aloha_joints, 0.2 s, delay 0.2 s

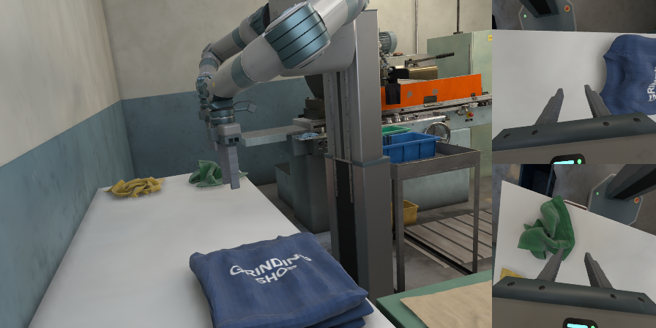R joints 49 79 -90 139 -127 71 -113, 308 -379 993, 0 0 -100, 0 100 0, 54. L joints 71 42 -102 123 64 -78 85, 449 181 994, 0 1 -100, 0 100 1, 54. Torso joints 940. Base. Camera 789 1165 1287, -36 -90 -23, -91 39 -11
[1.239, 0.737, -1.781, 2.147, 1.114, -1.359, 1.485, 0.42, 0.861, 1.374, -1.570, 2.429, -2.213, 1.243, -1.979, 0.42, 0.940, 0.000, 0.000, 0.000]

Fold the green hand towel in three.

[1.239, 0.742, -1.781, 2.146, 1.114, -1.354, 1.479, 0.42, 0.863, 1.368, -1.569, 2.431, -2.212, 1.252, -1.973, 0.42, 0.940, -0.032, -0.093, -0.101]
